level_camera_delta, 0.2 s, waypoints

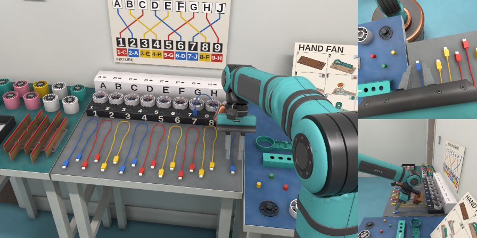R 161 754 843, -4 88 -47, -100 0 8, 24. Base. Camera 1607, 0 59 81, 100 0 0

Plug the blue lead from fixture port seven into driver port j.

R501505500500500500500 B500500500
